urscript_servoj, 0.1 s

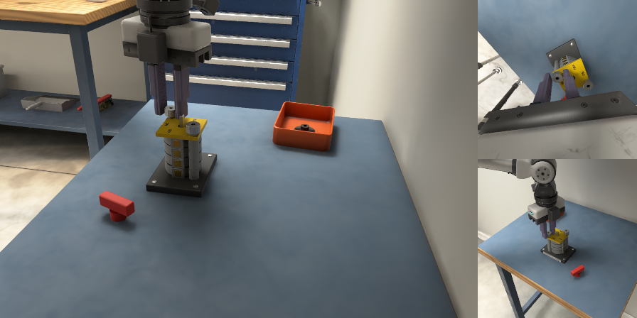R joints -23 106 97 105 77 80 -132, 672 -239 99, 1 1 -100, 79 -61 0, 23. Torso joints 611. Camera 627 -784 322, 23 84 -49, 97 -25 3
servoj([-0.3975, 1.8437, 1.6984, 1.8306, 1.3443, 1.3902, -2.3057])
rq_move(201)
set_torso([0.611])

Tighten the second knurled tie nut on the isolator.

servoj([-0.3961, 1.8736, 1.7193, 1.8324, 1.3194, 1.3599, -2.7866])
rq_move(254)
